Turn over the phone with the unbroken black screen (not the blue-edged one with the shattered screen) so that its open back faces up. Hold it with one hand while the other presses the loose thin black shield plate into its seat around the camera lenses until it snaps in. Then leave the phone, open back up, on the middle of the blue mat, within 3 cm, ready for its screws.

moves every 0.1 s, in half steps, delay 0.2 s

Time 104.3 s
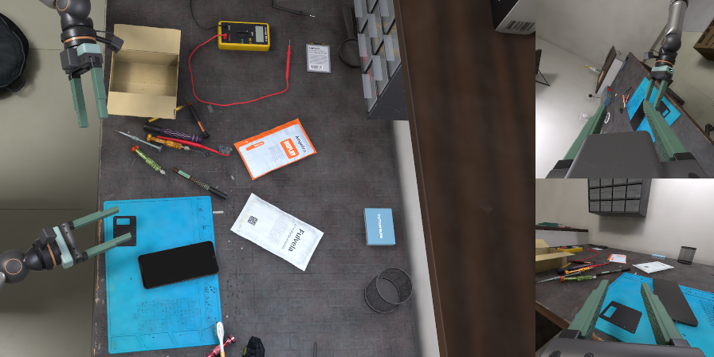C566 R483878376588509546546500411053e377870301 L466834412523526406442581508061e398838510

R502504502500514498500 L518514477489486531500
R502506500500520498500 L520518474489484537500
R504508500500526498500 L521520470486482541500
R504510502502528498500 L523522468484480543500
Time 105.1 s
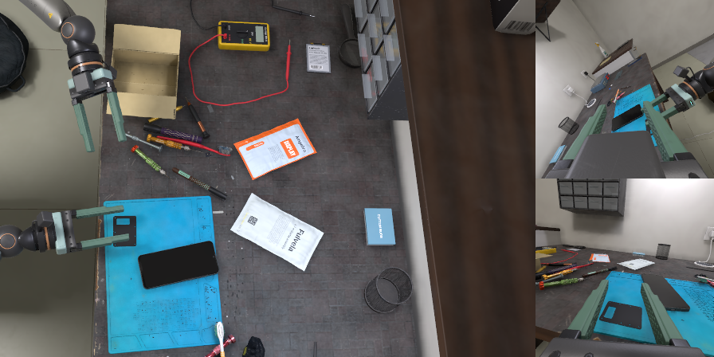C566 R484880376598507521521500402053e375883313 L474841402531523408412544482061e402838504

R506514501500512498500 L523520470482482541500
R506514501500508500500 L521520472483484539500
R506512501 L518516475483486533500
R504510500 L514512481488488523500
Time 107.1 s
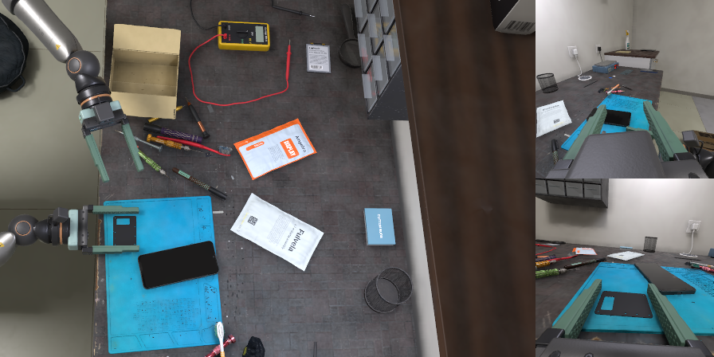C566 R491892377600506507507501400075e376889326 L482848390540520411410490457061e407837494

R500504500
R500506500
R500506500
R500508500
hold
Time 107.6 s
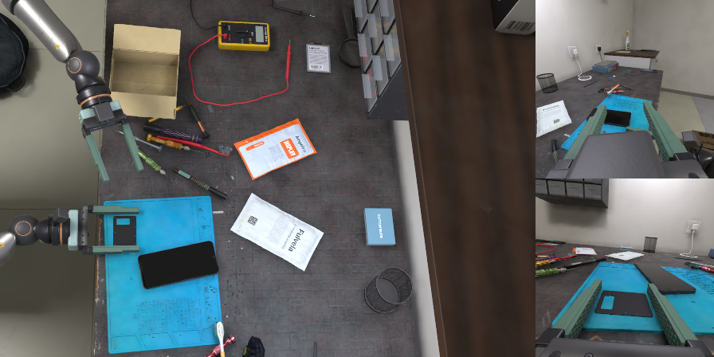C566 R491892377600505507507500400075e376889326 L482848390540520411410490457061e407838494

hold
hold
R498510498
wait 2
R500510500
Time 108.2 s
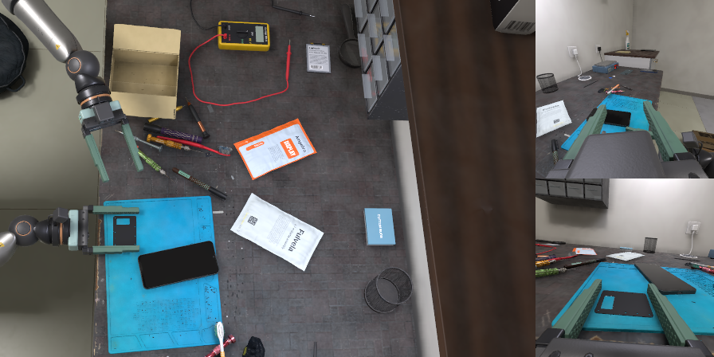C566 R491892377600505507507500400075e376889326 L482848390540520411410490457061e407838494

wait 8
R498508500500500502500
hold
hold
R500510498
hold
hold
R500510500500500502495
hold
hold
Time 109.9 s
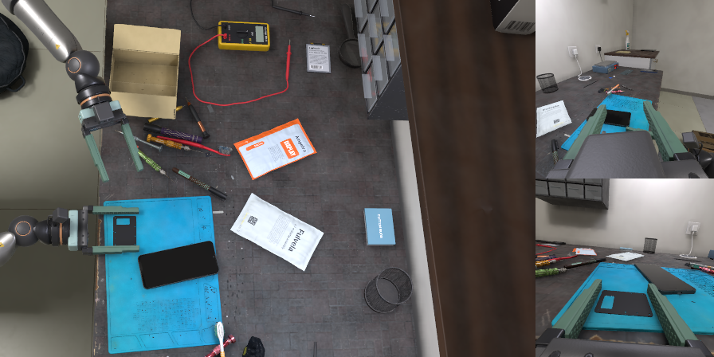C566 R491892376600504507507500400075e376889326 L482848390540520411410490457061e407838494

R500510502500500502495
hold
hold
hold
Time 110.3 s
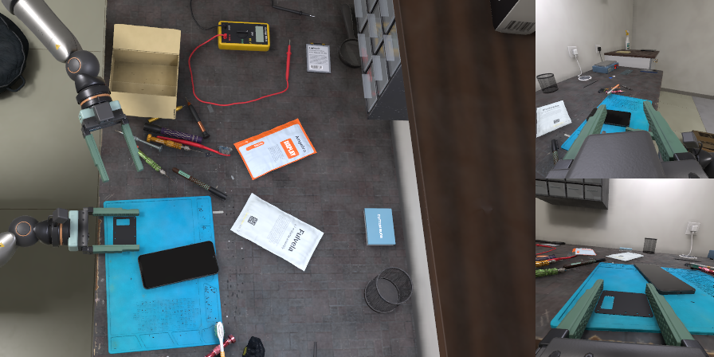C566 R491892376600504507507500400069e376889326 L482848390540520411410490457061e407838494

R498510502500500502495
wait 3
R498508502
R498506502
R498504502
R498504500500500502495
R498500500500500502495
hold
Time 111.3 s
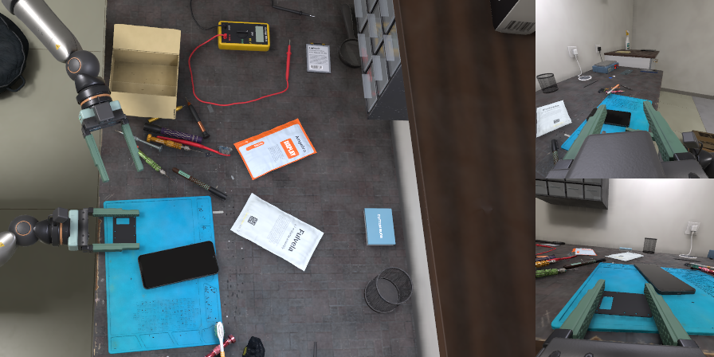C566 R491892376600504507507500400065e376889326 L482848390540520411410490457061e407838494

hold
R500496500
R500494500
R500492500
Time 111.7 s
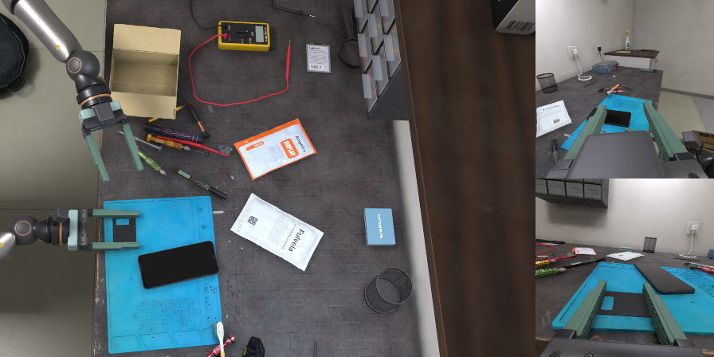C566 R491892376600505507507500400060e376889326 L482849390540520411410490457061e407838494

R500492500
hold
hold
hold
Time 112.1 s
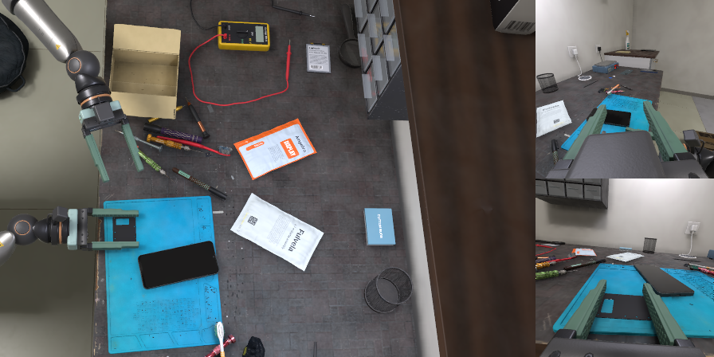C566 R490890376600505507507500400060e377889326 L482848390540520411410490457061e407837494

R500500500500500500516
R500502500
R500506502500498500500
R500508502
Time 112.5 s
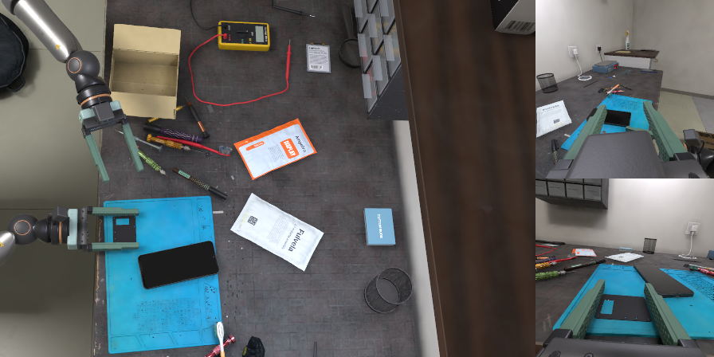C566 R490890376600505507507500400069e377889325 L482848390540520411410490457061e407837494

R500506500500498500500
R500504500
hold
hold
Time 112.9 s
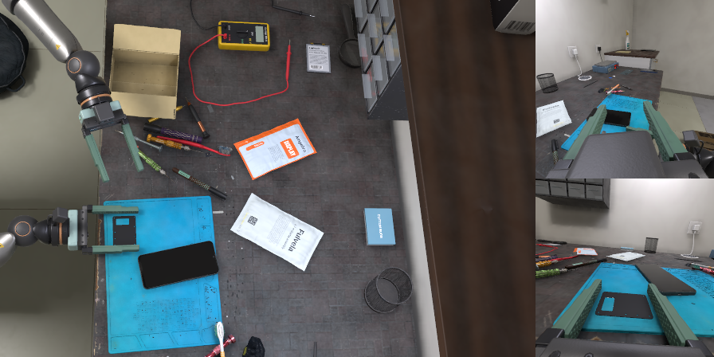C566 R490891377600505508508500400076e376889325 L482848390540520411410490457061e407838494

hold
R500502500
R500504500
R500506500
R500506500
R500508500
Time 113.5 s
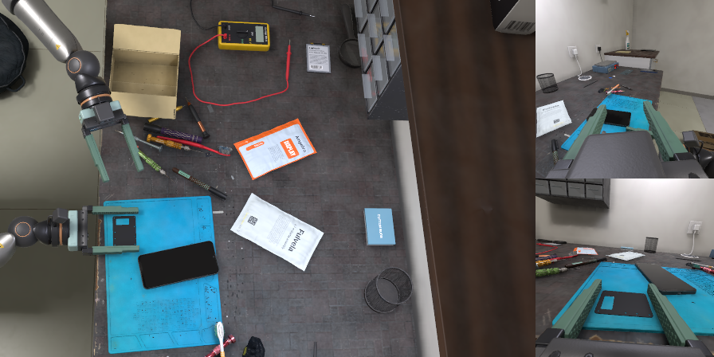C566 R490892377600505508508500400076e376889325 L482849390540520411410490457061e407838494

hold
hold
hold
hold
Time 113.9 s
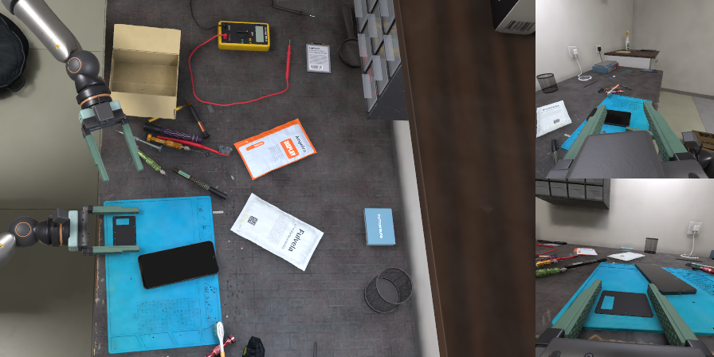C566 R491892377600504508508500400076e376889326 L482848390540520411410490457061e407837494

R498510500
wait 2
R500510500500500502495
hold
R498510502500498502495
hold
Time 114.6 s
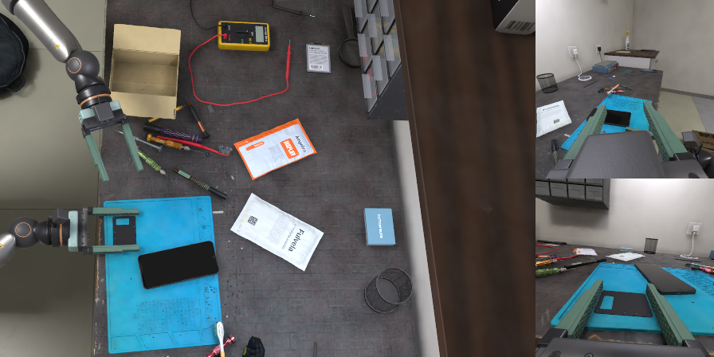C566 R491892376600504508508500400071e376889326 L482848390540520411410490457061e407838494

R498510500500500502500
hold
R498510500500500502495
hold
hold
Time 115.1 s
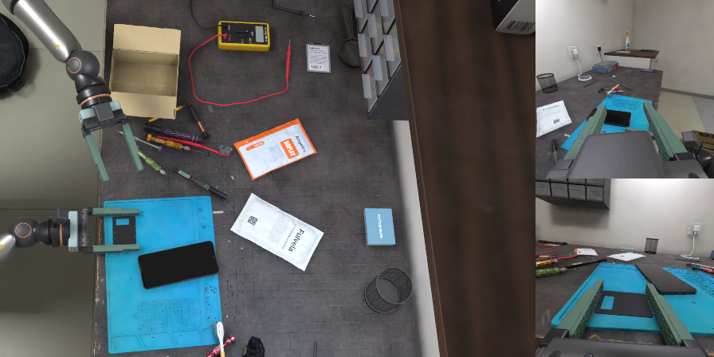C566 R491892377600504508508500400069e376889326 L482848390540520411410490457061e407838494

hold
R498508500
R498506500
R498504500
R498502500
R500500500500500502495
R500498500
hold
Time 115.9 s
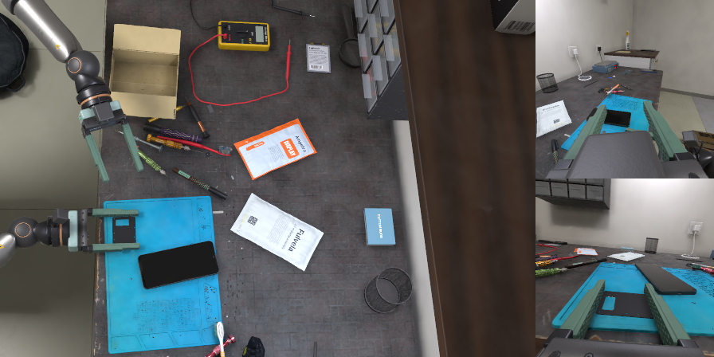C566 R491892377600505509509500400065e376889325 L482848390540520411410490457061e407838494

hold
R500496500
R498494500
R498492500
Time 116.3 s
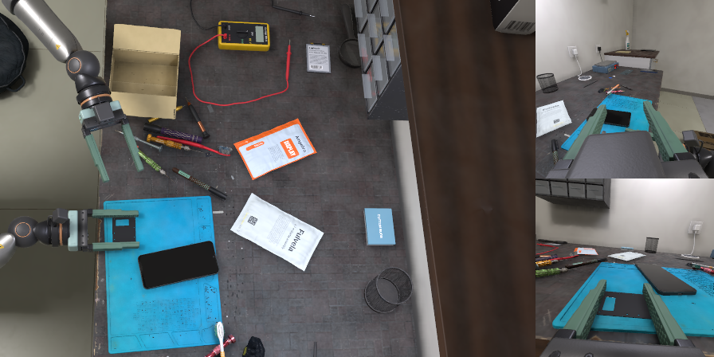C566 R491892377599505509509500400060e376889325 L482848390540520411410490457061e407838494

R498494500
R498496500
hold
hold
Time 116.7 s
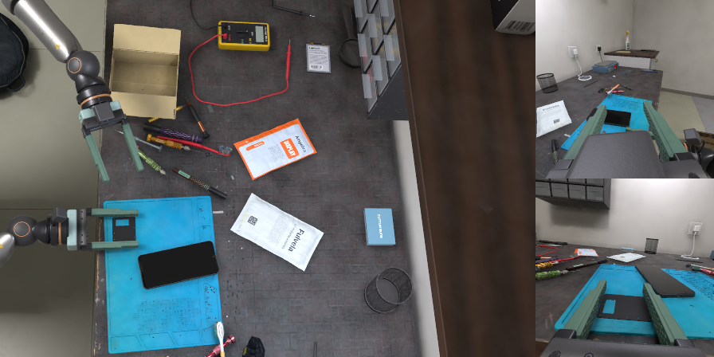C566 R490890377599505509509500400060e377888325 L482848390540520411410490457061e407837494

hold
R500502498500500500516
R500504498
R500506498
R498506498
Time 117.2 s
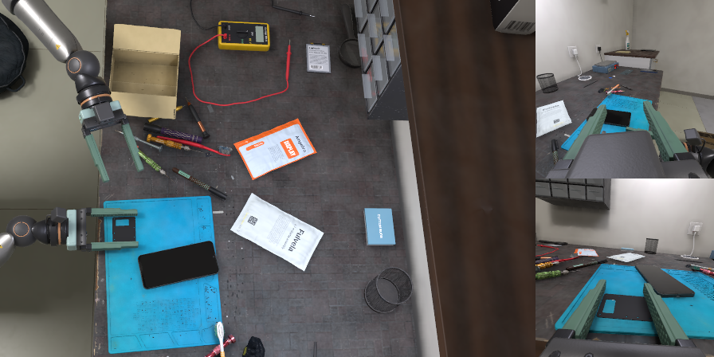C566 R490890376599505509509500400066e376888324 L482848390540520411410490457061e407838494

R498504498
R500504498
hold
hold
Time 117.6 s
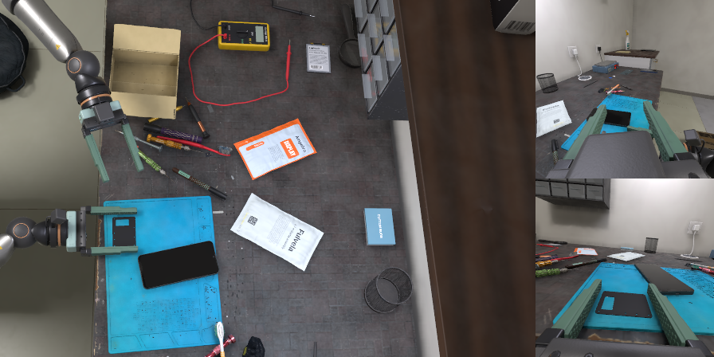C566 R490891376600505509509500400076e376889324 L482848390540520411410490457061e407838494

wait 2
R500504500
R500506500
R500506500
R500508500
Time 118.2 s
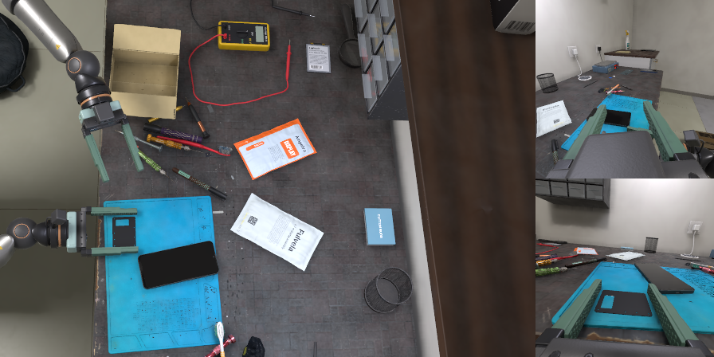C566 R490892376600505509509500400076e376889324 L482848390540520411410490457061e407838494

hold
hold
hold
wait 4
R498508500500502502495
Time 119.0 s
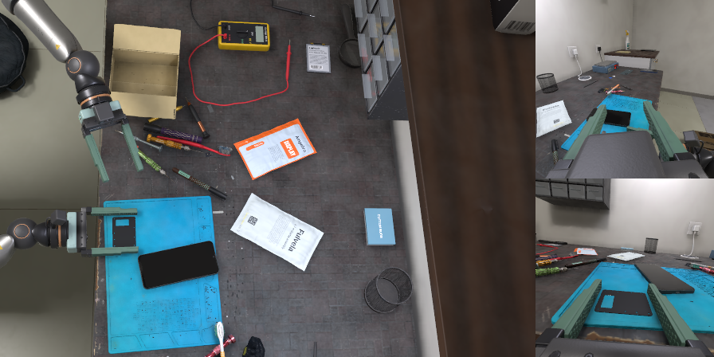C566 R490892376600504509509500400076e375889325 L482848390540520411410490457061e407838494

hold
R498508502500500502495
R498508504500500502495
hold
hold
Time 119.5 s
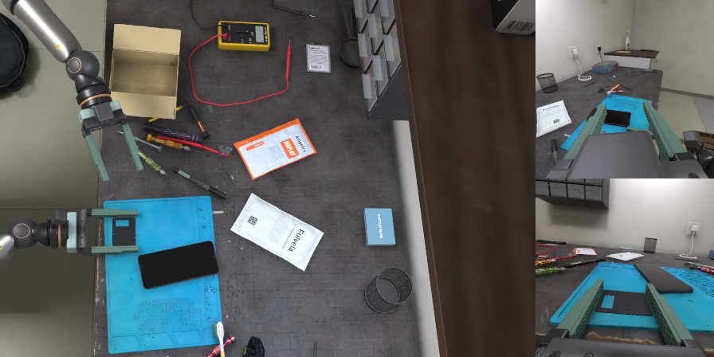C566 R490892376600504508508500400070e375889325 L482848390540520411410490457061e407838494

R498508502500498502495
hold
hold
hold
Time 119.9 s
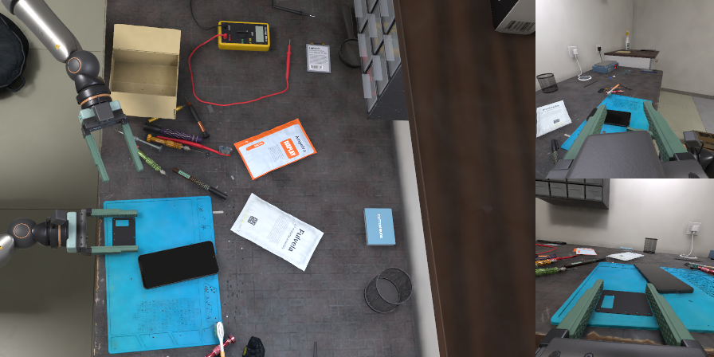C566 R490892376600504508508500400069e375889325 L482848390540520411410490457061e407838494

hold
R500506502
R500504502
R500500502
R500498502
R498498502500500500495
R498492500
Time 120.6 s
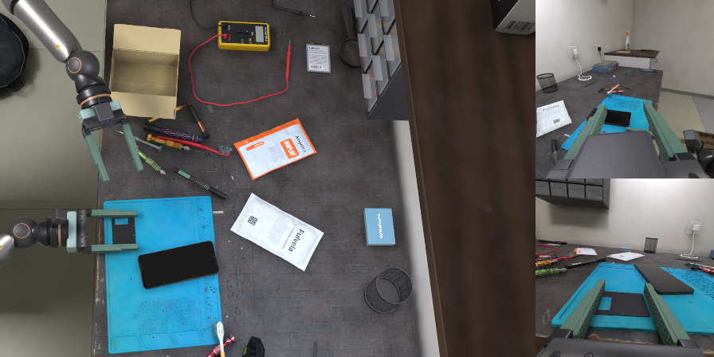C566 R490892376600505508508500400064e376889325 L482848390540520411410490457061e407838494

hold
hold
R500502502500498500516
hold
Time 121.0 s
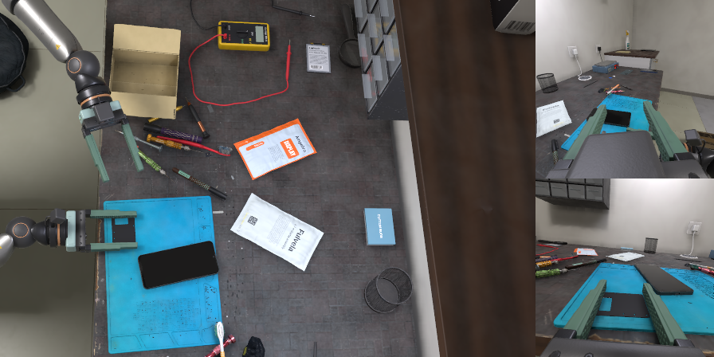C566 R490891376600505508508500400059e376889324 L482848390540520411410490457061e407838494

R500502502500498502500
R500502504500496502500
R500502504
R500502502500498500500
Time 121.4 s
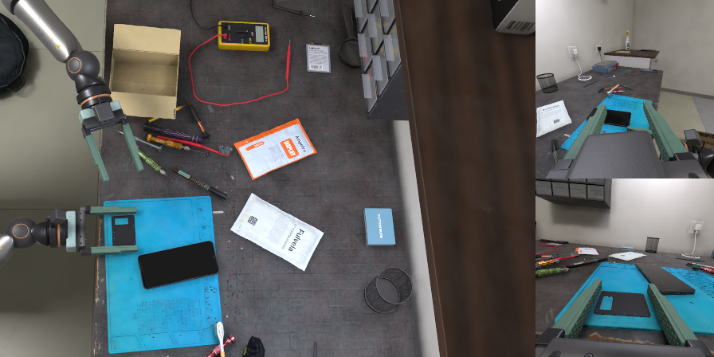C566 R490891376599506510510500400075e376888324 L482848390540520411410490457061e407837494

hold
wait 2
R500502500
R500506500
R500510500
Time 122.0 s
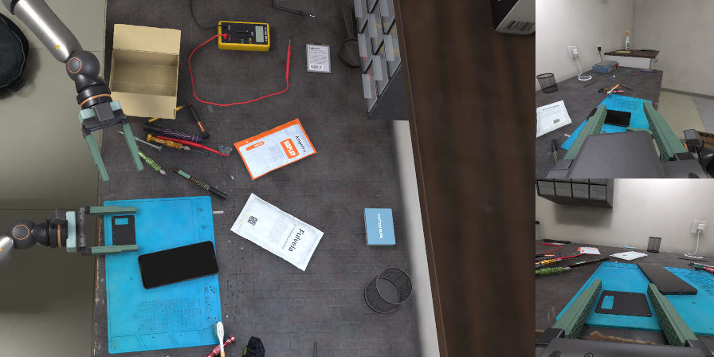C566 R489892377599506511511500401075e376888323 L482848390540520411410490457061e407838494

R500512500
R500514500
hold
hold
